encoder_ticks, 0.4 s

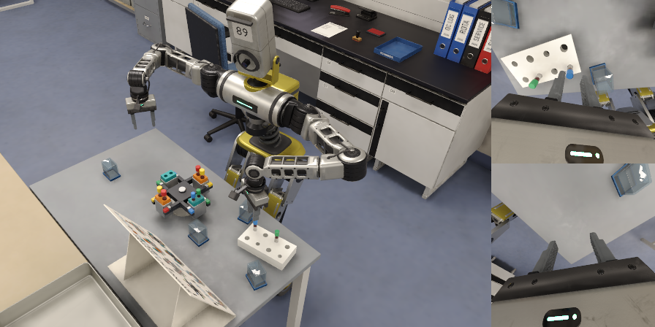R joints 89 92 -79 128 -84 98 -22, 300 -370 173, 0 0 -100, 85 -53 0, 62. L joints 106 65 -110 127 -88 81 36, 348 243 115, 0 -1 -100, -42 -91 1, 30. Torso joints 382. Base. Camera 1168 877 1202, -59 -49 -64, -65 76 2
3064,3100,1147,3502,1096,3161,1796,62,3251,2782,791,3488,1045,2964,2457,30,382,0,0,2048

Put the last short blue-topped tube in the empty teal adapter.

3064,3100,1147,3502,1095,3161,1797,62,3247,2800,787,3492,1037,2967,2445,30,382,0,0,2048
